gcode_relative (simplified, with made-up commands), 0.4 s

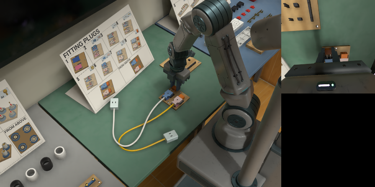R 393 -66 788, 0 0 -100, -100 2 0, 21. Base. Camera -182 783 1932, 44 -48 -76, -75 -66 -2

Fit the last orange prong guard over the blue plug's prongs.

G91 G1 X-0.2 Y4.4 Z-0.2 A0.0 B0.0 C0.0 S0.0
